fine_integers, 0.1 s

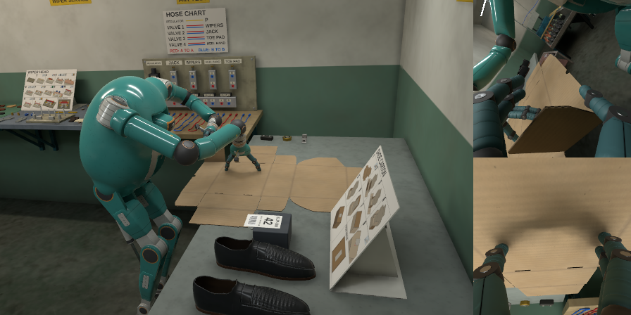R 479 74 19, -3 36 -93, -100 -1 2, 126, tips 0 -76 145, 12 75 146, -12 74 147. L 276 142 91, 0 -97 -26, -51 22 -83, 81, tips 0 50 146, 12 -49 147, -12 -48 147. Base. Camera 867 -1546 735, -23 90 -37, 97 23 -6
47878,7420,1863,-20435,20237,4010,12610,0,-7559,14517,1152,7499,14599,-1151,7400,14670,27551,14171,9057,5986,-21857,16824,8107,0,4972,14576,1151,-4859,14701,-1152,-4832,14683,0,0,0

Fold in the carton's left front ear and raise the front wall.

47848,7282,1069,-20443,20312,4016,11773,0,-6975,14731,1151,6340,14999,-1152,7390,14677,29382,14199,10331,6005,-21618,17051,8163,0,4996,14574,1151,-4898,14700,-1152,-4871,14682,0,-3,-1
